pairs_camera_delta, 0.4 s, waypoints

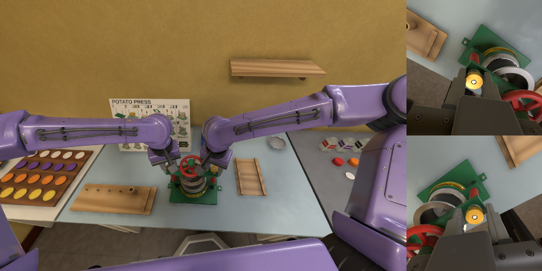R 41 128 514, 0 66 75, 91 31 -28, 39. L -128 120 520, 0 66 75, 94 -26 23, 29. Base. Head -6 49. Camera 669, 0 -66 -75

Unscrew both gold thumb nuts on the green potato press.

R: position x=+0 y=+0 z=+0 rotation rx=+0.0 ry=+1.3 rz=+1.4 grip=-19 | L: rotation rx=+0.0 ry=-1.3 rz=-1.5 grip=+15 | base forward=+0 left=+0 turn_left=+0.0 | head pan=+0.1 tilt=+0.0
